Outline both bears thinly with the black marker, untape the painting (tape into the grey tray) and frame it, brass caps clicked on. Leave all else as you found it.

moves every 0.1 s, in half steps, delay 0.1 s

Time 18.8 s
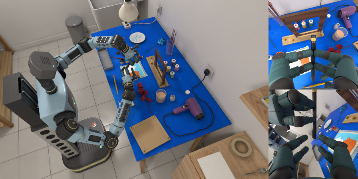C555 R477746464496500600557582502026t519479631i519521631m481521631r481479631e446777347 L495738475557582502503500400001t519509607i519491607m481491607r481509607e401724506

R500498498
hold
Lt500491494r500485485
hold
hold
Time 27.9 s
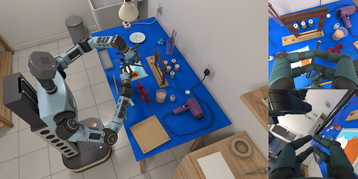C555 R472750473496500600558582502000t519490629i519505629m481506630r481494630e444779354 L495738475557582502502500400000t519507607i519497602m481495604r481505605e401724506

Rt500497502i500504502m500501501r500499501 Lt500490492
Rt500501502i500500502m500498501r500502501 Lt500490492r500486489
Ri500499502 Li500512492m500514489
Rt500504500 Li500512491r500486488
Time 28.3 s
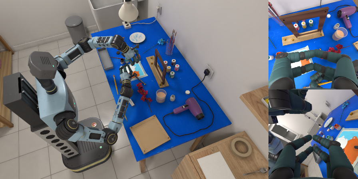C555 R472750473496500600558582502000t519490631i519506630m481507631r481493631e444779354 L495738475557582502503500400000t519506607i519497604m481495606r481505606e401724506

Rt500505500 Lt500491492i500510492m500512489r500488489
Rt500508496i500488494m500485493r500515493 Lt500494495i500506496m500508493r500492493
Rt500513493i500479488m500477487r500523487 Lt500497498i500501500m500503497r500497497
Rt500507497i500488495m500487494r500512494 Lt500501500i500497502m500498500r500501500
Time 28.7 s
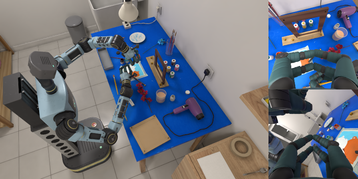C555 R472750473496500600558582502000t519493631i519505631m481506632r481494632e444779354 L495738475557582502503500400000t519506607i519496604m481495606r481505607e401724506

Rt500502499i500495498m500494497r500506497 Lt500502501i500495503m500496501r500503501
Ri500496498r500505497 Lr500503501
Rt500502499m500495497 Lt500501500
Lt500496496i500505496m500506495r500494495
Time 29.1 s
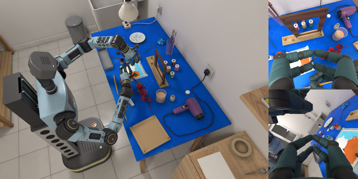C555 R472750473496500600558582502000t519492631i519505631m481506632r481494632e444779354 L495738475557582502503500400000t519508608i519492607m481492607r481508607e401724506

Rt500502499 Lt500491492i500513489m500514489r500487489
R498498490t500501499i500497498m500496498r500504498 Lt500512501i500488502m500488502r500512502
R499498474t500495500i500505499m500504499r500496499 Lt500514503
R502498454t500488500i500514500m500513500r500487500 L498508498502506504500m500486504
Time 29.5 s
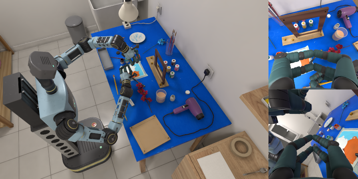C555 R472750473496500600558582502000t519492631i519505631m481506631r481494631e444779353 L495738475557582502503500400004t519511607i519491606m481491606r481509606e401724506

R505498434t500486500i500517500m500516500r500484500 L494526498503514512500
R512496418t500490500 L492546498507524518500m500498501
R518496403t500496500i500507500m500507500r500493500 L492558498509530524500r500501500
R525494393 L492562498511534525500t500499500i500500501r500499500
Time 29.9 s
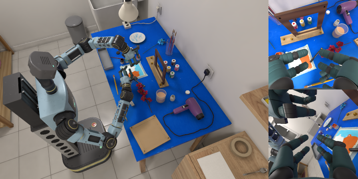C555 R474750462496500600558582502026t519478631i519520631m481521631r481479631e443780343 L494742475551586499494502400023t519520609i519481608m481481609r481519609e402725505

R529494385 L492562496511534527500r500499500
R533492381m500499500 L490562496509534526500
R535492381m500499500r500501500 L492562498509532526500t500499500i500501500m500501500
R535494381t500501500i500499500 L492562498509532526500
